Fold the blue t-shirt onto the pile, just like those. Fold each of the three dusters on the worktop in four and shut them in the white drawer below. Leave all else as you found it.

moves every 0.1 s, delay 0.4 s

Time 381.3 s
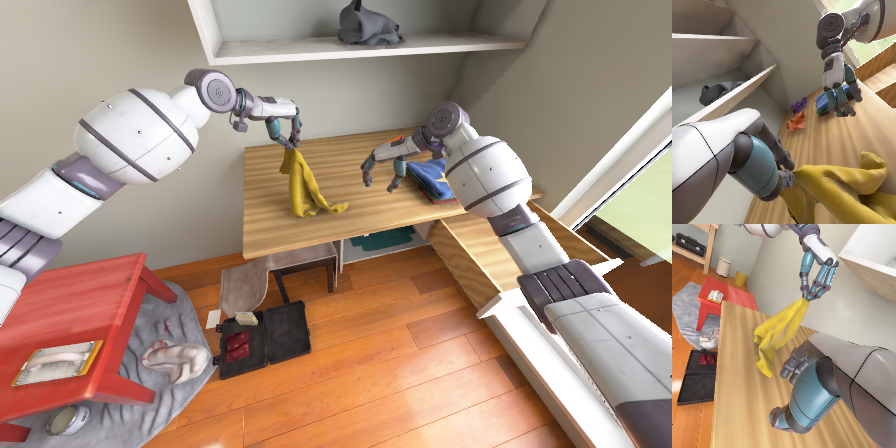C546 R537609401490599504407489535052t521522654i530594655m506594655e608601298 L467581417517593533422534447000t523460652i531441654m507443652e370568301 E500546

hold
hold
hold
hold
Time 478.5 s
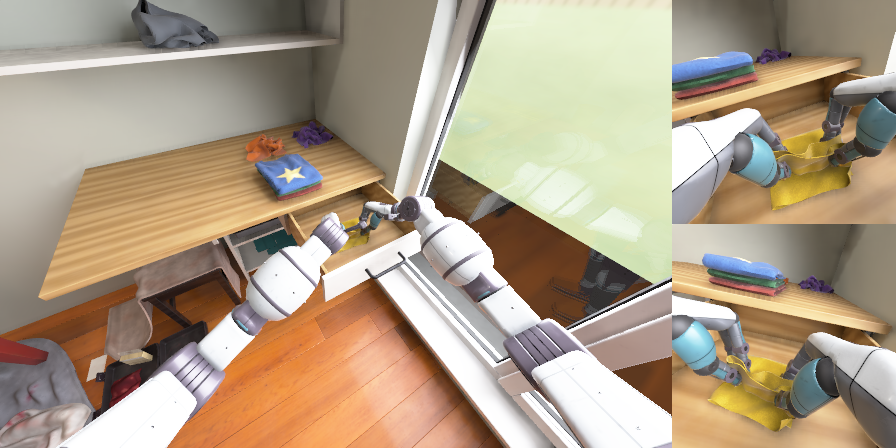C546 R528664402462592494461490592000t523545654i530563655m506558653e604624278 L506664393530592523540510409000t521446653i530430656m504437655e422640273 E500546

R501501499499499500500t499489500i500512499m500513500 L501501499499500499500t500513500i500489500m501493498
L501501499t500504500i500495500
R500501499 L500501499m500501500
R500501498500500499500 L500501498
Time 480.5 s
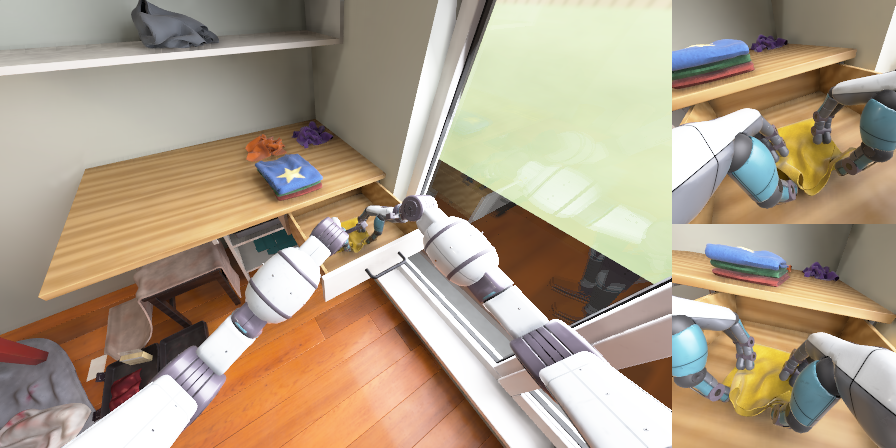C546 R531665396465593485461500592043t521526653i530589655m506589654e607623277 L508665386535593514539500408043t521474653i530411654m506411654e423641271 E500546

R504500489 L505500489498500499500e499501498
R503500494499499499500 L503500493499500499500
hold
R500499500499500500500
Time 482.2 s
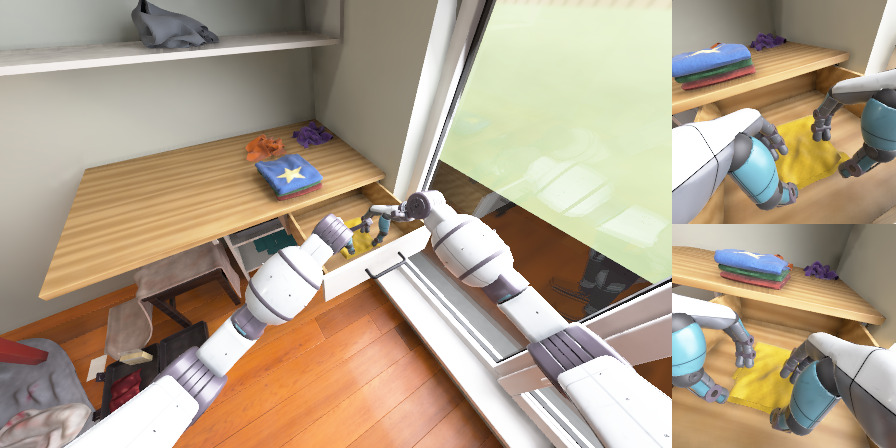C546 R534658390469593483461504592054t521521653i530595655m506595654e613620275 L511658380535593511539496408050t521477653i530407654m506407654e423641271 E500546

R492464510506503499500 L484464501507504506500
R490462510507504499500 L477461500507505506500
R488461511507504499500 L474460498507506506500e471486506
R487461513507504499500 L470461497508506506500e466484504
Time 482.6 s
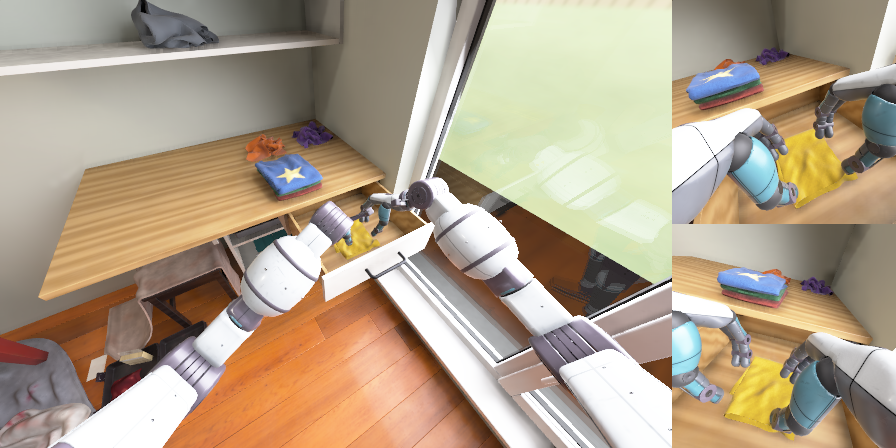C546 R532646393468594488461499592054t521521653i530595655m506595654e614618277 L507646381531594514539501408050t521477653i530407654m506407654e421638276 E500546

R486461514508504498500 L468462496508505506500e465484502
R485463514507505498500 L467466496508505505500e465486498
R485465513507505498500 L468468495508505505500e465486494
R485467513506505498500 L468470494509505504500e464486490
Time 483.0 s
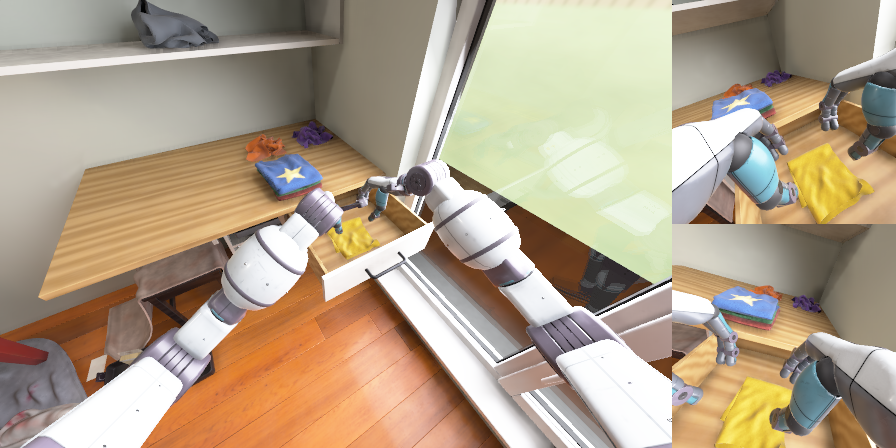C546 R529631397469595498466491594054t521521653i530595655m506595654e613615281 L499630381524594522532514406050t521477653i530407654m506407654e412633279 E500546

R485467513506506498500 L467472494509505503500e462486486
R484469513505506497500 L466475494509505503500e461487483
R483469513505506497500 L465475493509505503500e461485480
R484471513505506497500 L465476492509504502500e460484477
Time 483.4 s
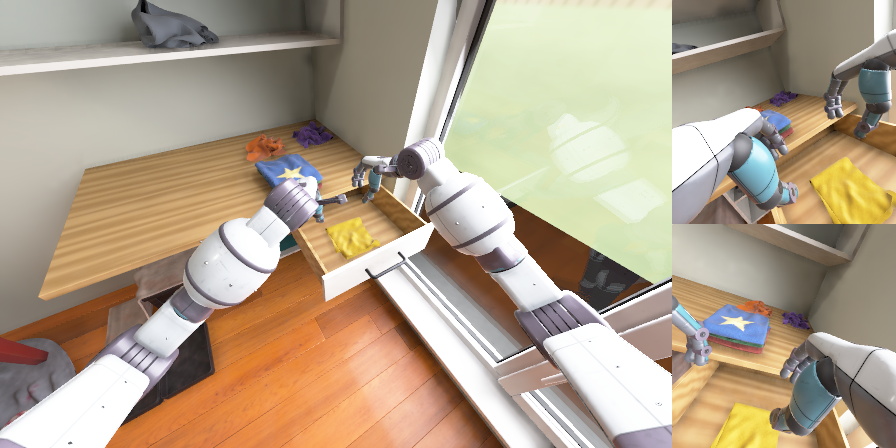C546 R523615404472596510472482594054t521521653i530595655m506595654e608612288 L485615379519593532523527407050t521477653i530407654m506407654e398627278 E500546

R484472512505506498500 L465477492509504502500
R484474511505505498500 L466480491508505502500
R483476511505505498500 L466481492508504502500
R484478511505505497500 L466484492508504502500e463478470
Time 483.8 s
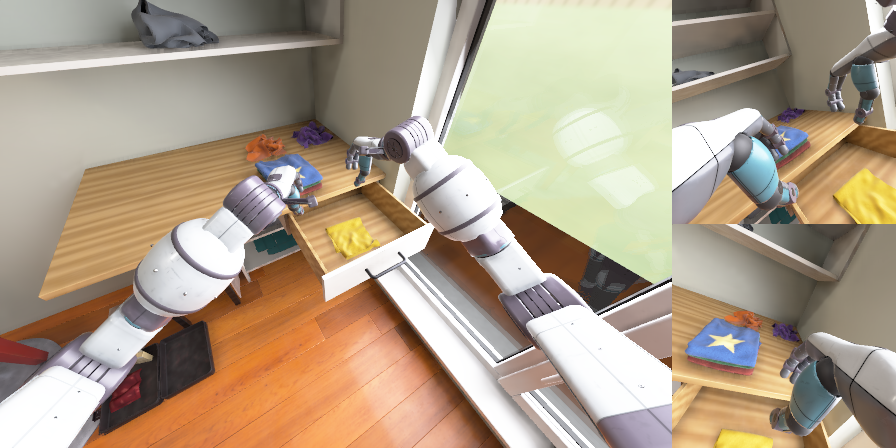C546 R517602410477595519479476595054t521521653i530595655m506595654e602609296 L472604377517589543515541410050t521477653i530407654m506407654e382621272 E500546

R484480511504505498500 L467486492507504502500e464476469
R485481510504504498500 L469487491507504502500e467475468
R486483509504504498500 L471489492507503502500e471476469
R488486508504504498500 L474491492506503502500
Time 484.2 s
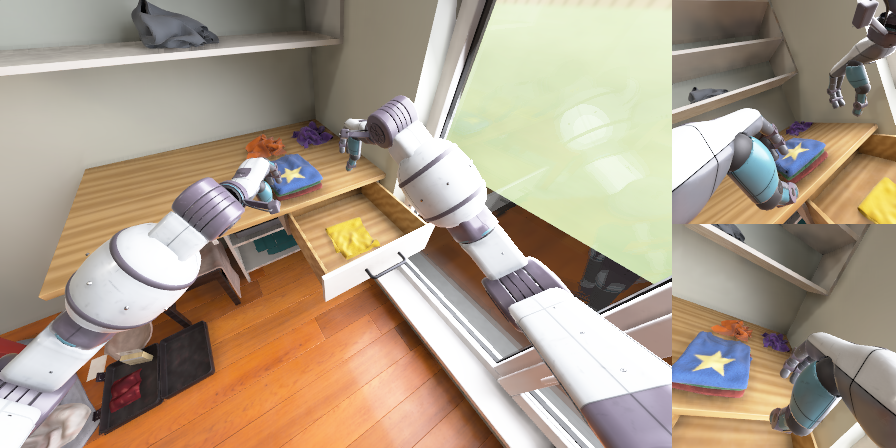C546 R510591415481594527486470594054t521521653i530595655m506595654e594605303 L457595374517583552508552415050t521477653i530407654m506407654e366614261 E500546

R489488507503503499500 L477493493505502501500
R493492505502502499500 L486496496
hold
L500500501500500500500
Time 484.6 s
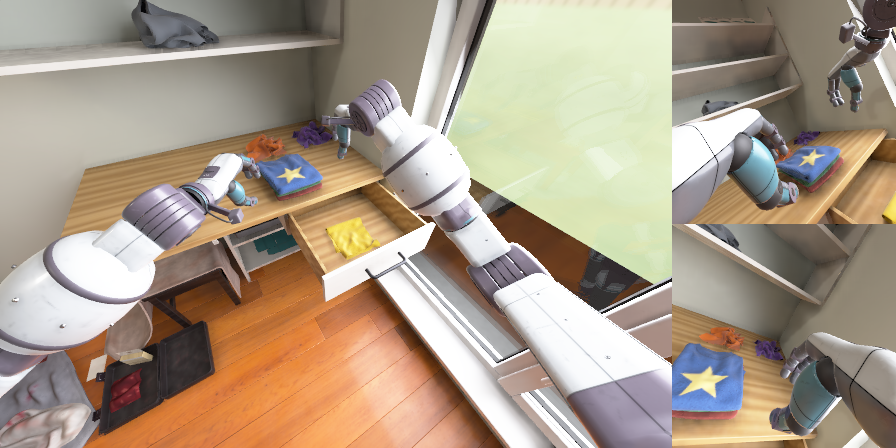C546 R505583420486593533491465593054t521521653i530595655m506595654e587601309 L445589371517578560502560420050t521477653i530407654m506407654e352604248 E500546

hold
hold
hold
R500500499
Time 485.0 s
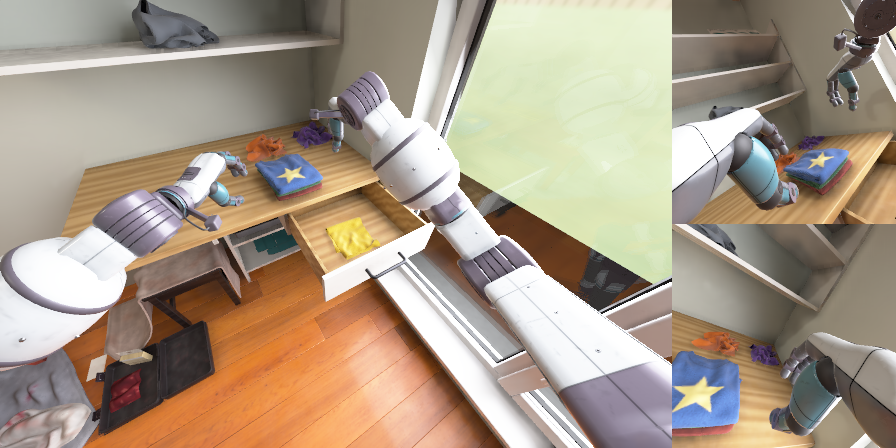C546 R501579422488592537493463592054t521521653i530595655m506595654e583599311 L439587369518576563499564423050t521477653i530407654m506407654e346598241 E500546

R500500499 L500500499
hold
hold
hold
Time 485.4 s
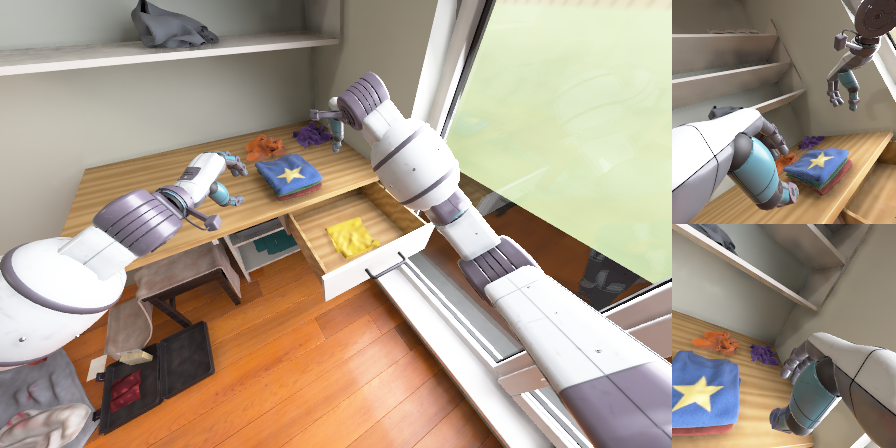C546 R502579422488592537493462592054t521521653i530595655m506595654e583599311 L439587369518576563499564423050t521477653i530407654m506407654e346598241 E500546

R504509494499499500500
R509519488498498499500
R513526484498497499500e520513485
R514527482498497499500e522512483
R515532481497497498500
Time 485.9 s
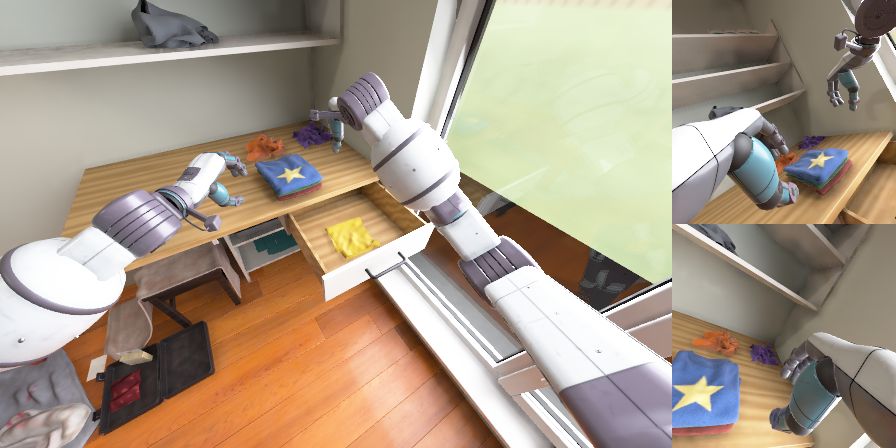C546 R502579421488592537493462592054t521521653i530595655m506595654e583599311 L439587369518576563499564423050t521477653i530407654m506407654e346598241 E500546

R514534480497497498500
R514538480497496498500
R515540480497496498500
R514542480496496499500
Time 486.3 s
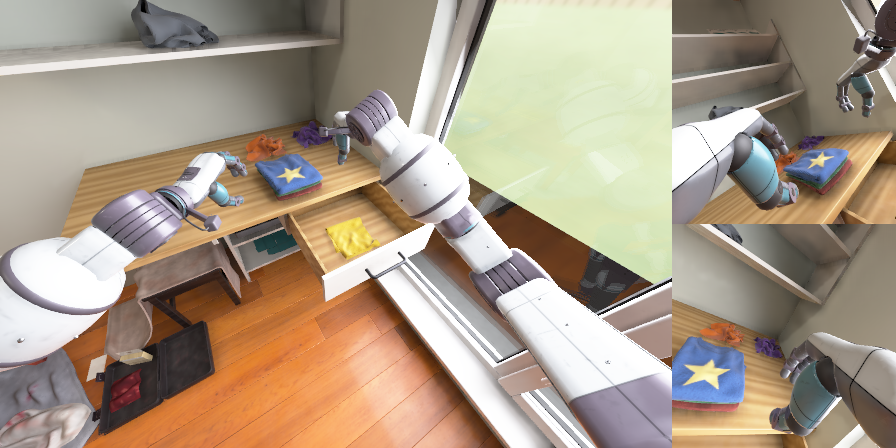C546 R506589415488593534490465593055t521521653i530595655m506595654e590604305 L439587369518576563499564423050t521477653i530407654m506407654e346598241 E500546

R513544481496496499500e521513476
R512545482497496498500e520511477
R511546483497496498500e517511476
R510547482498497498500e515513475
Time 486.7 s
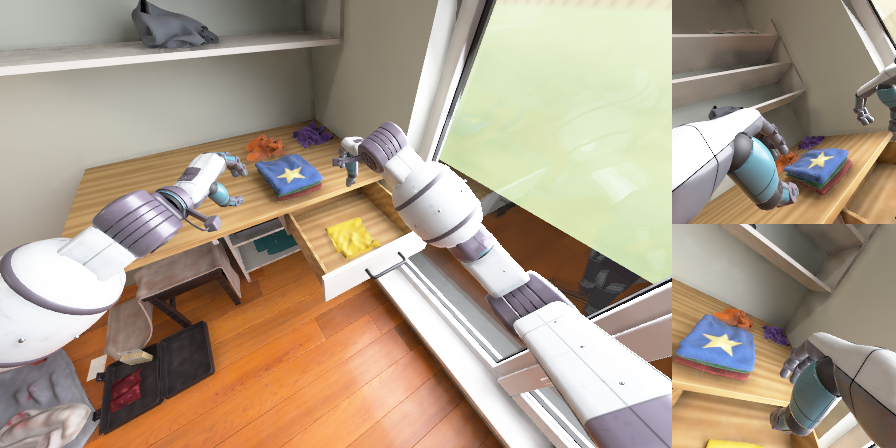C546 R512604407490595530484469594055t521521653i530595655m506595654e598611295 L439587369518576563499564423050t521477653i530407654m506407654e346598241 E500546

R510548482498497498500
R509548483
R508545486499498499500
R506545488499498499500
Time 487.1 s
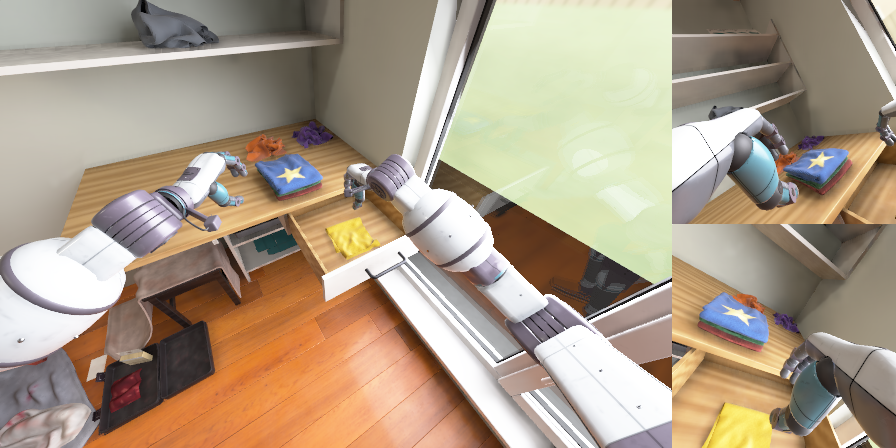C546 R517623399491596525478474594055t521521653i530595655m506595654e606617285 L439587369518576563499564423050t521477653i530407654m506407654e346598241 E500546

R505543492499498498500
R502541495e501507488
R500537498500499499500
R500533500500499500500
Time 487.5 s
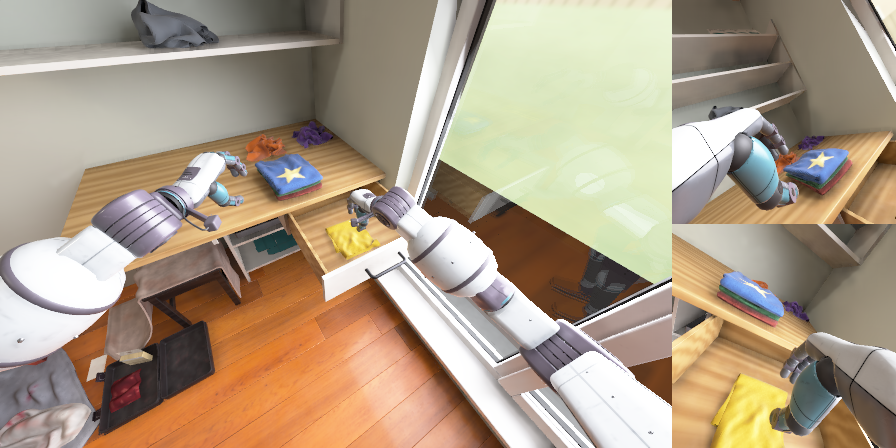C546 R520642392492597523474476594055t521521653i530595655m506595654e611622275 L439587369518576563499564423050t521477653i530407654m506407654e346598241 E500546

R500528499
R500517499
R500506500
hold
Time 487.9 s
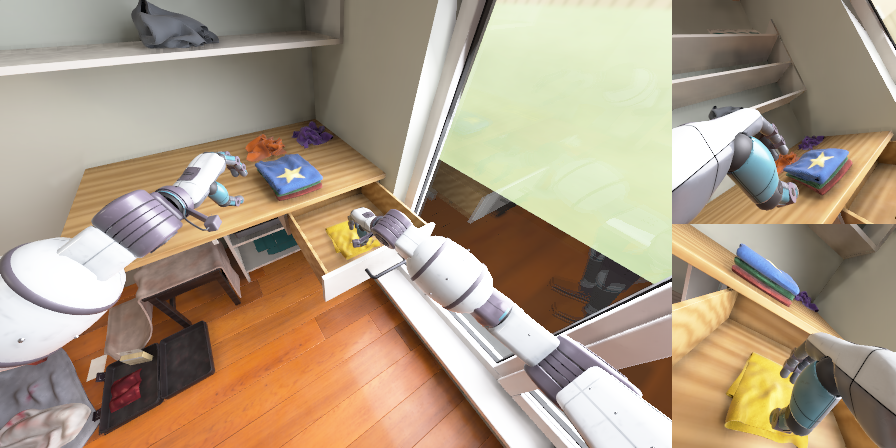C546 R522659390494597522472477593055t521521653i530595655m506595654e611626269 L439587369518576563499564423050t521477653i530407654m506407654e346598241 E500546

hold
hold
hold
hold
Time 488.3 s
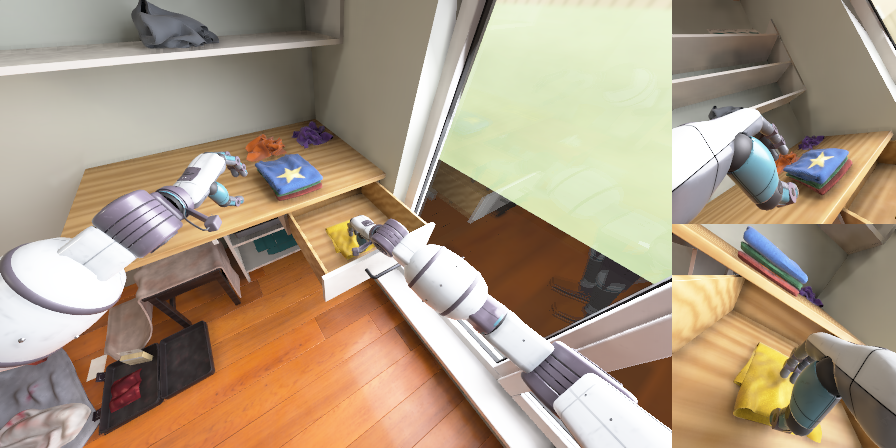C546 R522667389493597521471477593055t521521653i530595655m506595654e610628267 L439587369518576563499564423050t521477653i530407654m506407654e346598241 E500546

hold
R501500501
hold
hold
R499501500
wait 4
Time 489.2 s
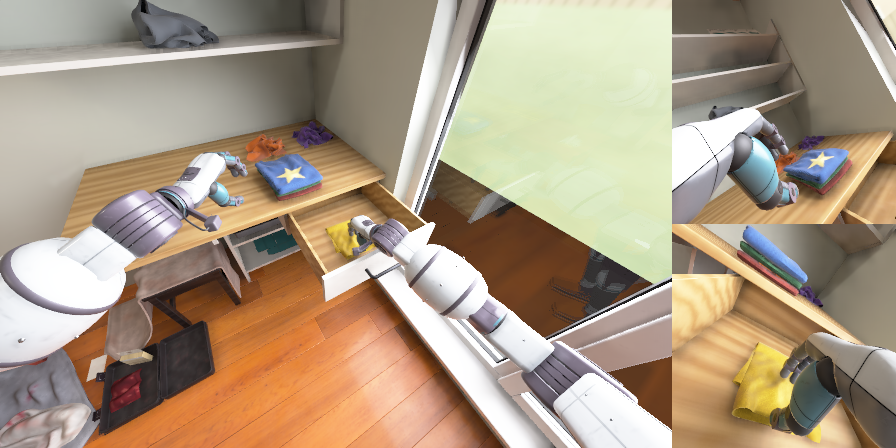C546 R522667390493597521471477593055t521521653i530595655m506595654e610628267 L439587369518576563499564423050t521477653i530407654m506407654e346598241 E500546

R500501500
hold
R500501500
R500501500
hold
R500501500
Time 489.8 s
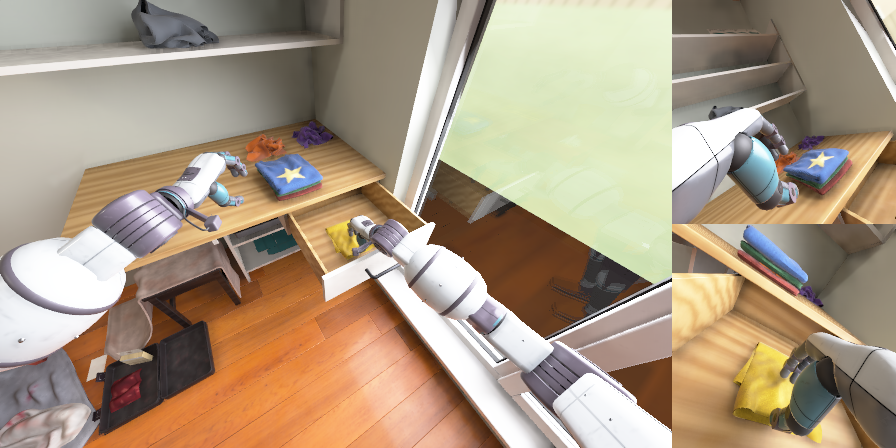C546 R522667390493597521471477593055t521521653i530595655m506595654e610628267 L439587369518576563499564423050t521477653i530407654m506407654e346598241 E500546

hold
R500501500
R499501502
R498501504
R497501506
R497501506
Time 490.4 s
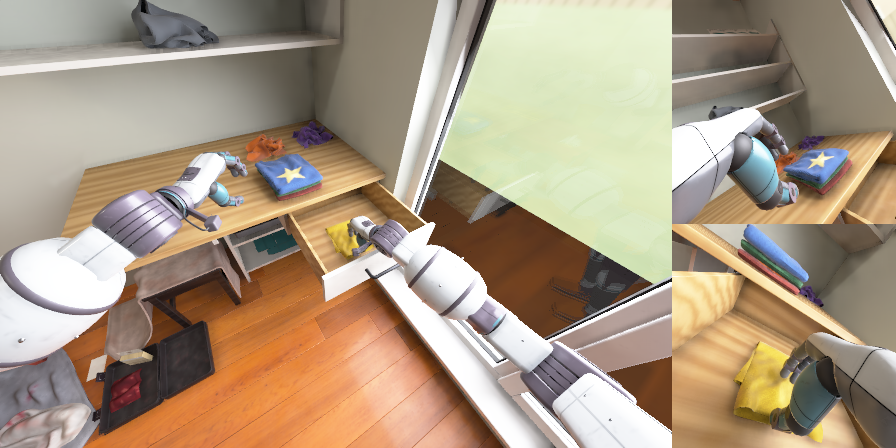C546 R522668390493597522471477593055t521521653i530595655m506595654e609628267 L439587369518576563499564423050t521477653i530407654m506407654e346598241 E500546

R497501507
R497501507
R497501506
R498502506
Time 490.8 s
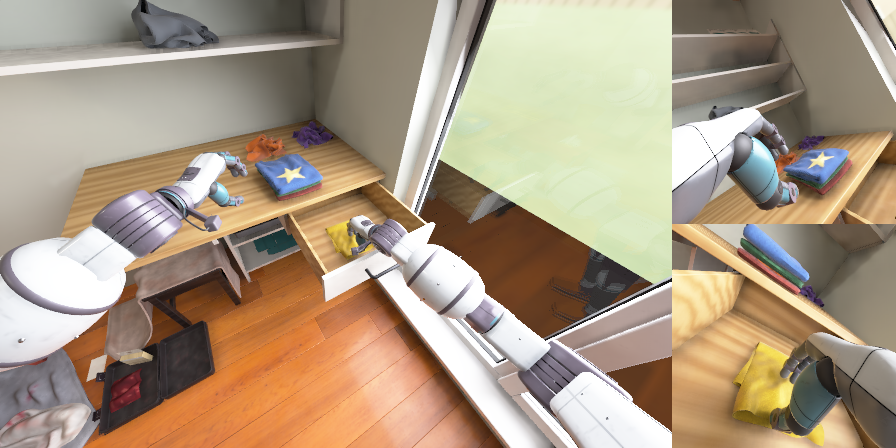C546 R521668391493597521471477593055t521521653i530595655m506595654e608628268 L439587369518576563499564423050t521477653i530407654m506407654e346598241 E500546

R498502506
R497501506
R497502505t501501500
hold
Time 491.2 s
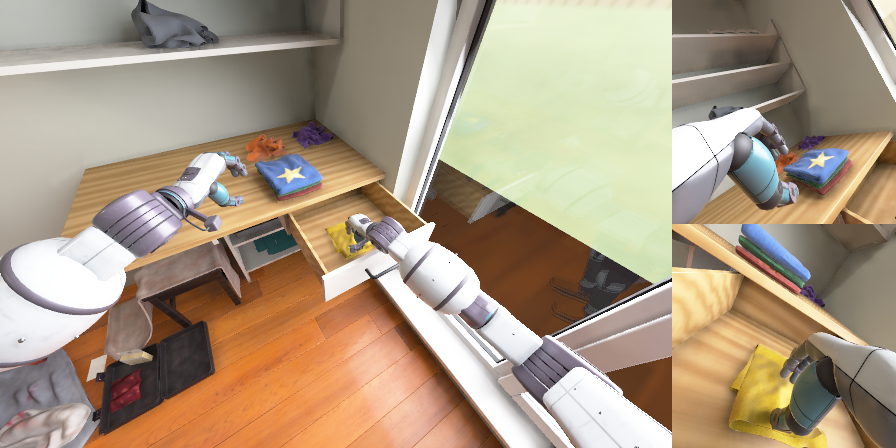C546 R520669394493597521471477593055t521520653i530595655m506595654e606628270 L439587369518576563499564423050t521477653i530407654m506407654e346598241 E500546

hold
L500500501
Rt501500501
R500494500
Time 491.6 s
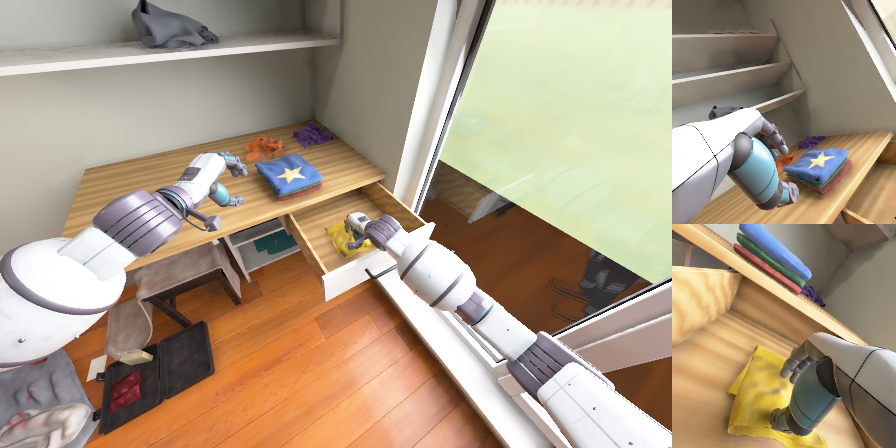C546 R519669396493597521471478593055t521520653i530595655m506595654e604628272 L439587369518576563499564423050t521477653i530407654m506407654e346598241 E500546

R500483500
R499472501
R499465501
R500462501500501500500
R501459501500502500500e505488512
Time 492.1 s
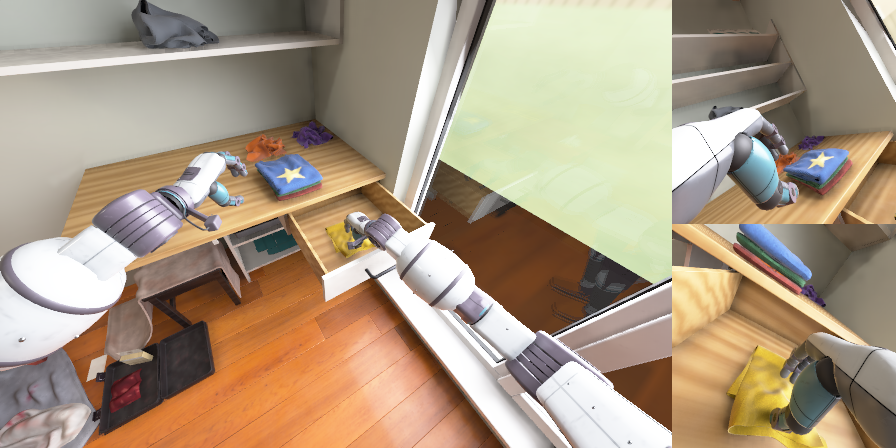C546 R519668396493598521471478593054t521521654i530595655m506595654e605628272 L439587369518576563499564423050t521477653i530407654m506407654e346598241 E500546

R502455505500503501500
R503453509500504501500
R503452514500505501500
R503452518500506501500
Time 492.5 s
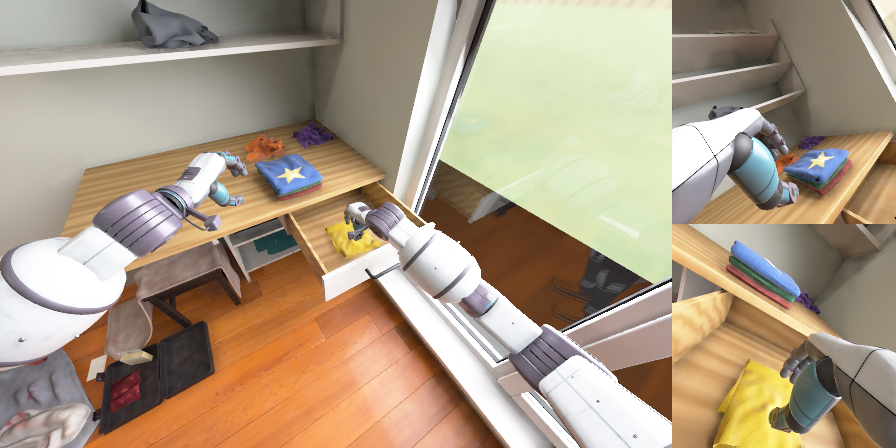C546 R519655396493597522472477593054t522521654i530595655m506595654e606625275 L439587369518576563499564423050t521477653i530407654m506407654e346598241 E500546

R503451522500506502500
R502453522500506502500e490481526
R502455523500506501500e489479527
R500457524500506500500e487479527
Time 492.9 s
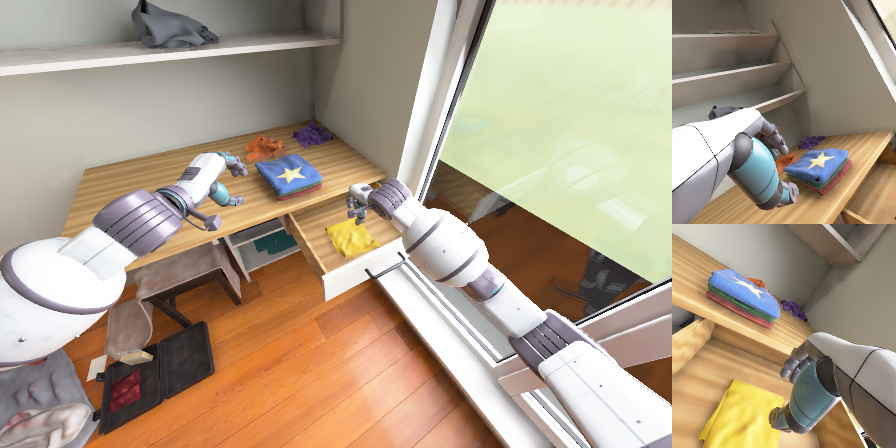C546 R520636400493597523477476594054t522521654i530595655m506595654e606620282 L439587369518576563499564423050t521477653i530407654m506407654e346598241 E500546

R498460525500505500500
R498462527500505500500
R498465527500504500500
R498468526501504500500
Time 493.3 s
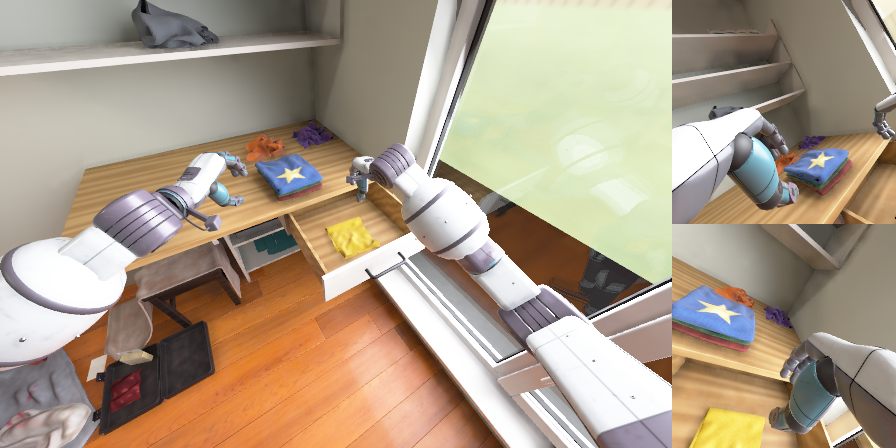C546 R521616409492597523486476596054t522521654i530595655m506595654e602613292 L439587369518576563499564423050t521477653i530407654m506407654e346598241 E500546

R498472524501504500500
R498475523501504500500
R498482517
R499492508
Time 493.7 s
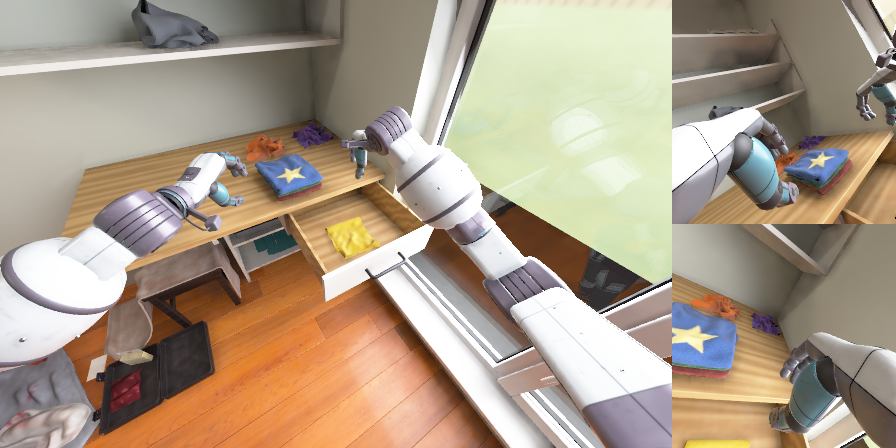C546 R521600420493597523493476597054t522521654i530595655m506595654e595604303 L439587369518576563499564423050t521477653i530407654m506407654e346598241 E500546

hold
hold
R500499500
hold
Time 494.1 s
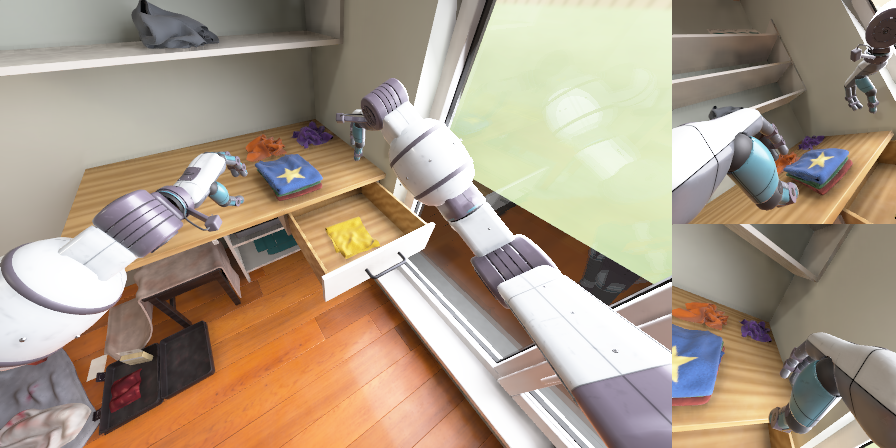C546 R520590429494597524498476597054t522521654i530595655m506595654e589597311 L439587369518576563499564423050t521477653i530407654m506407654e346598241 E500546

hold
B504504504
B512510510
L498501501 B521518517
R496503503499500500500 B529525523
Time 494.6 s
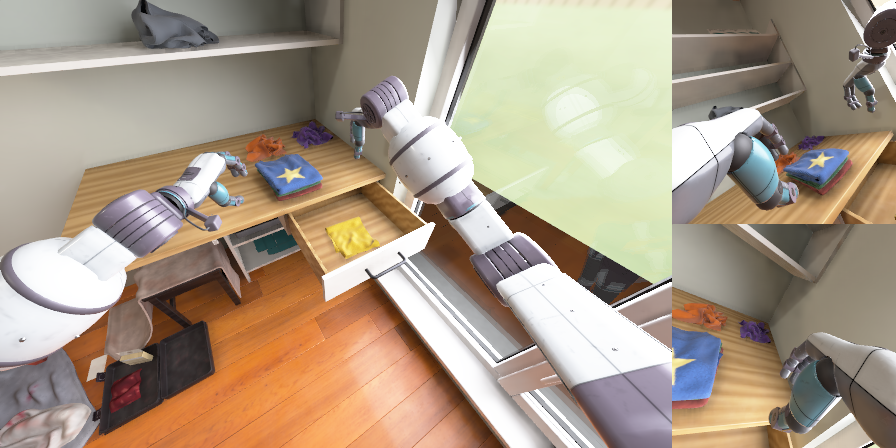C546 R520590429495597525498475597054t522521654i530595655m506595654e588597311 L439587369518576563499564423050t521477653i530407654m506407654e346598241 E500546

B535531529
B539534533
B541536534
B541536534
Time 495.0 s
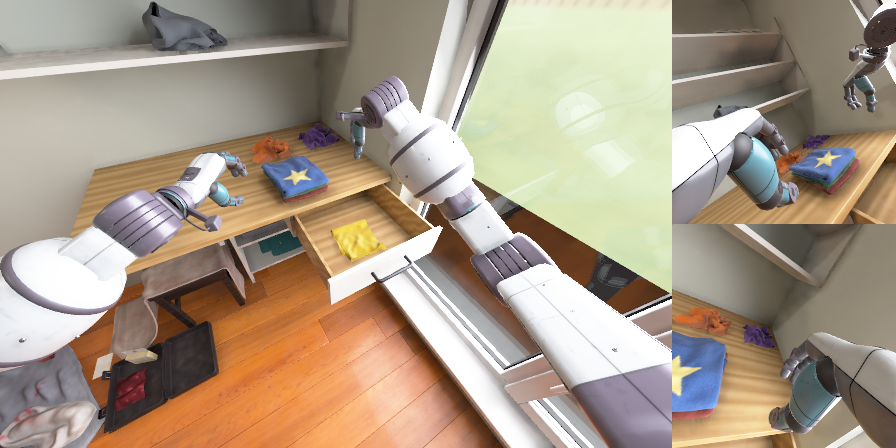C546 R520589430494597525498475597054t522521654i530595655m506595654e587597312 L438586370518576563499564423050t521477653i530407654m506407654e345599242 E500546

B539534533
B535530530
B529526525
B522519519
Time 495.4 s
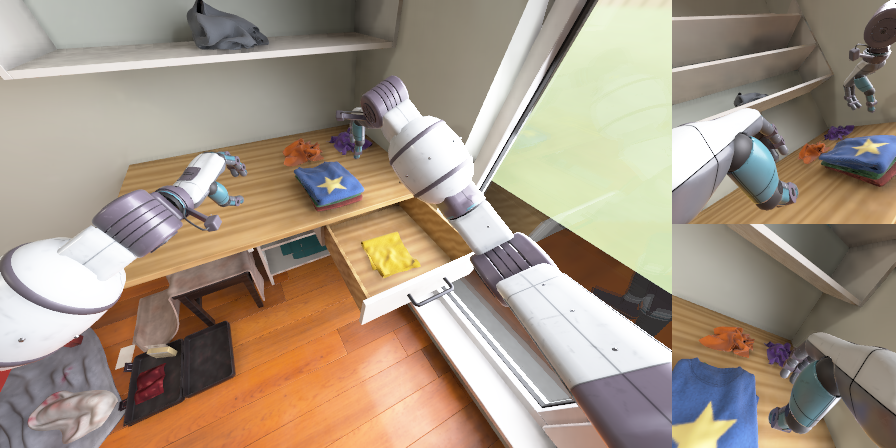C546 R520590429494597524498476597054t522521654i530595655m506595654e588597311 L438587369518576563499564423050t521477653i530407654m506407654e346598241 E500546

B514512512
hold
hold
hold
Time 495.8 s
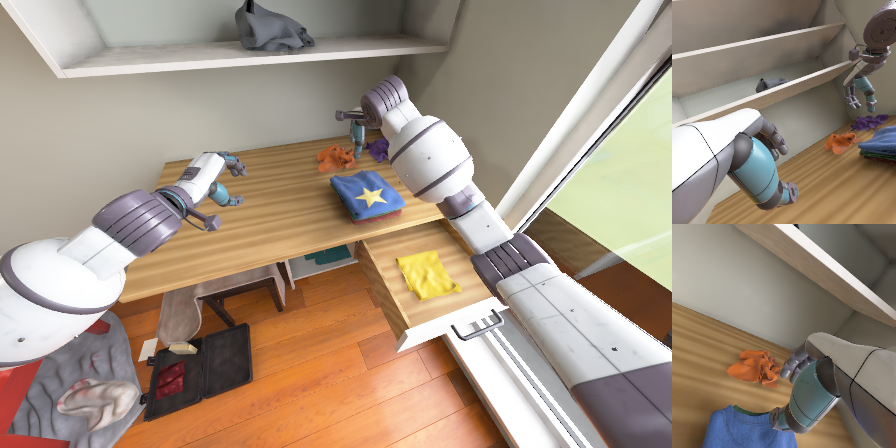C546 R520590429494597524498476597054t522521654i530595655m506595654e589596310 L439587369518576562499564423050t521477653i530407654m506407654e347598240 E500546

hold
hold
hold
hold
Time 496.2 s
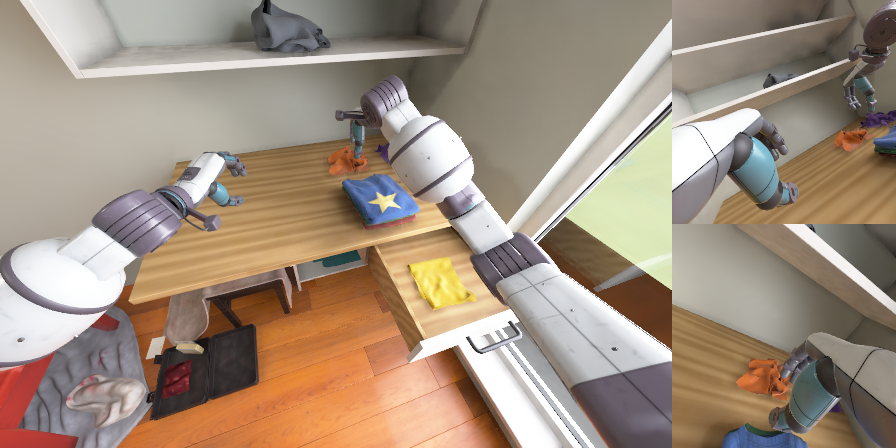C546 R520590429494597524498476597054t522521654i530595655m506595654e588596311 L439587369518576563499564423050t521477653i530407654m506407654e346598241 E500546

hold
hold
hold
hold
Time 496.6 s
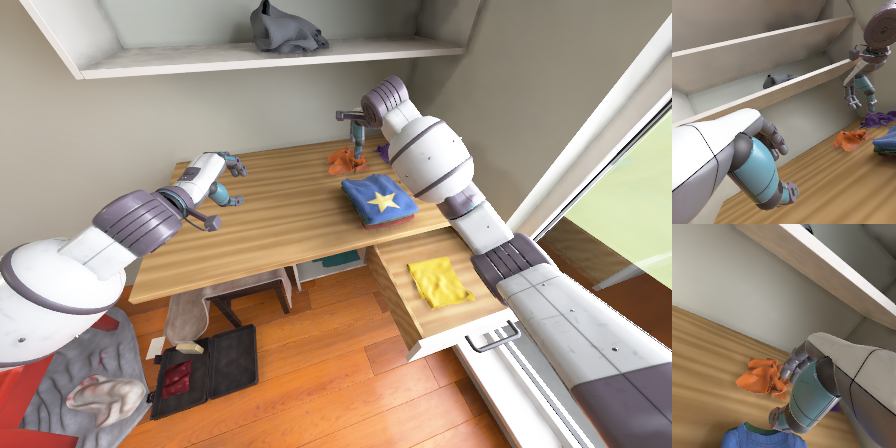C546 R520590429494597524498476597054t522521654i530595655m506595654e588597311 L438587369518576563499564423050t521477653i530407654m506407654e346598241 E500546

R501500500
R503500500 B500500502
R506500500500501500500 B499500503
R508500500 B499499505
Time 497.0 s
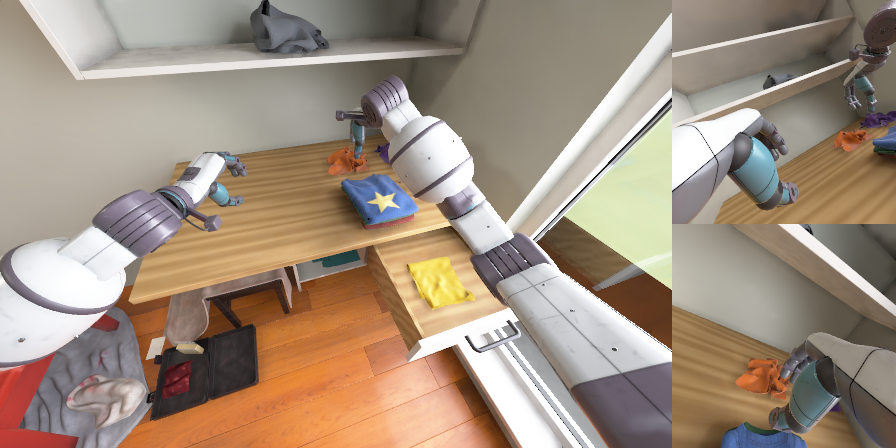C546 R520590429494597524498476597054t522521654i530595655m506595654e588597311 L438587369518576563499564423050t521477653i530407654m506407654e346598241 E500546

R510500500500501500500 B499499506
R513500500500502500500 B499499509
R516501500 B499499510
R518500500500502500500 B499499512
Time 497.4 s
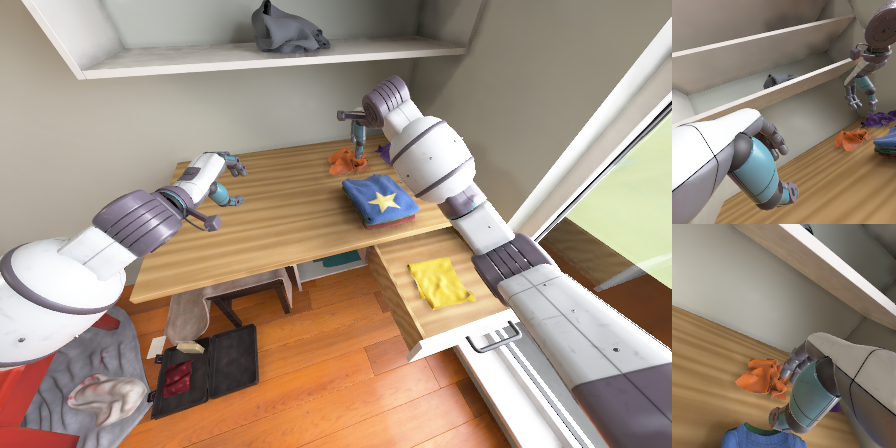C546 R521590429494597524498476597054t522521654i530595655m506595654e589597310 L438587369518576563499564423050t521477653i530407654m506407654e346598241 E500546

R520500499500503500500 B498499513
R522500499500503500500 B498499514
R524500498500503500500 B498498515
R526500499500504500500 B498498517
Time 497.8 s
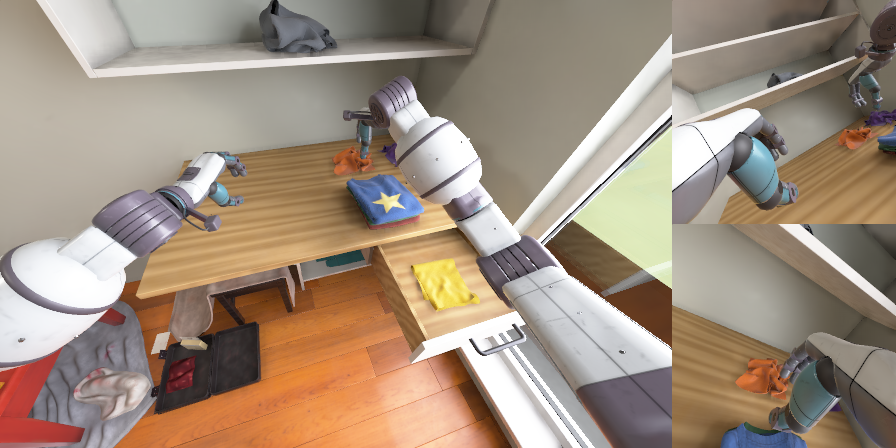C546 R526590429495597524500476597054t522521654i530595655m506595654e592597309 L438587369518576563499564423050t521477653i530407654m506407654e346598241 E500546

R528501498500504500500 B497498519
R530500498500504499500e518498492 B497498520
R531499497500504499500e519497492 B497498520
R532499496500504500500e519498491 B497498521
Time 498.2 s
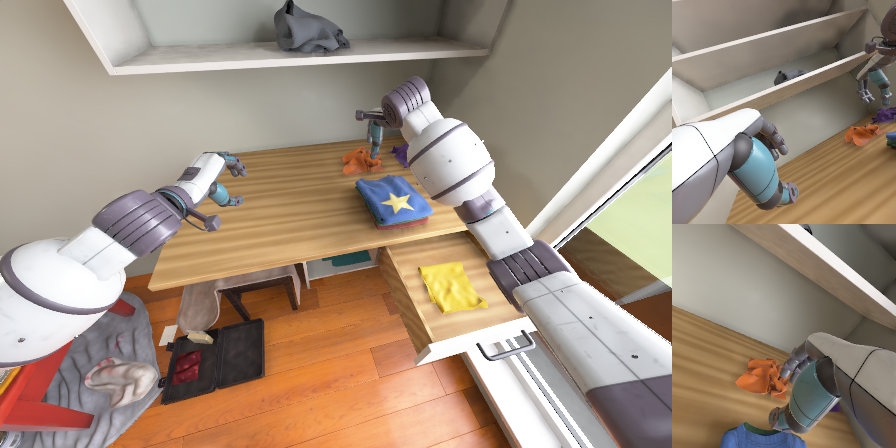C546 R535590429495597525504475597054t522521654i530595655m506595654e596598307 L438587369518576563499564423050t521477653i530407654m506407654e346598241 E500546

R534501495499504500500 B497498522
R535501495499505500500 B497498523
R536500495500505500500 B497498524
R537500493500505500500 B496498525
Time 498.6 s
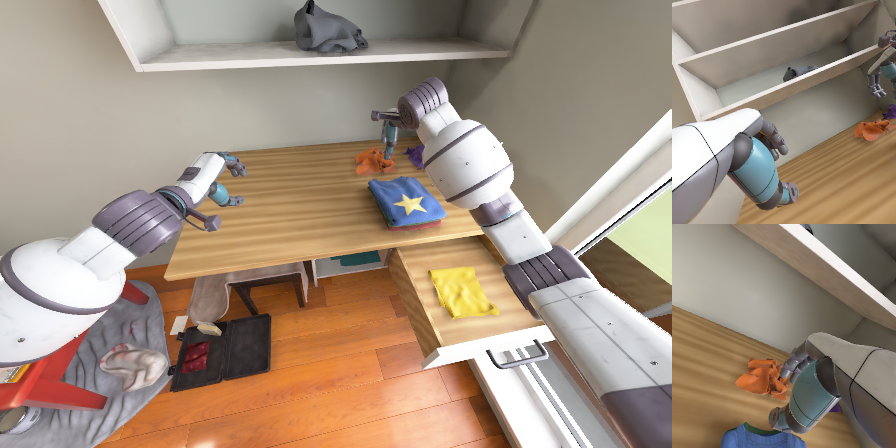C546 R547589428498597525510475596054t522521654i530595655m506595654e603597304 L438587369518576563499564423050t521477653i530407654m506407654e346598241 E500546

R537500492500505500500 B496498525
R538500491500505500500 B497497525
R538500491500505500500e521497485 B497497525
R539501491500505500500e522496485 B497497526
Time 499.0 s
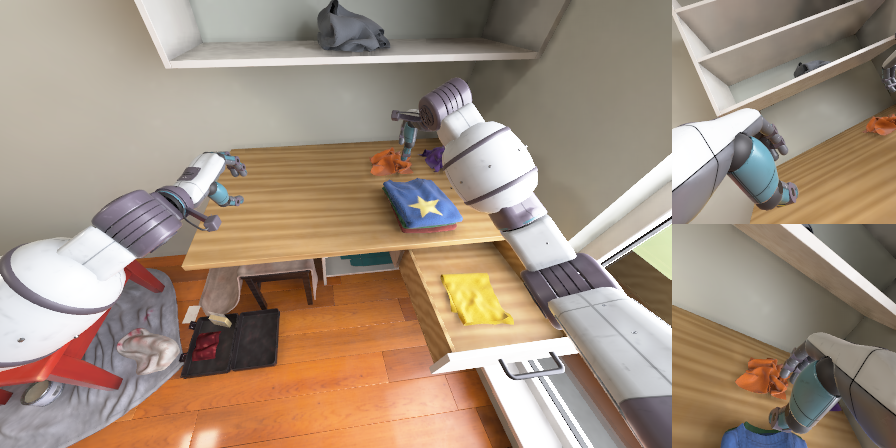C546 R562590425499597525516476596054t522521654i530595655m506595654e611598299 L438587369518576563499564423050t521477653i530407654m506407654e346598241 E500546

R538501490500505500500 B496498526
R537499489500505500500 B496498526
R536499488499505500500 B496498525
R536500487499505499500 B497497525
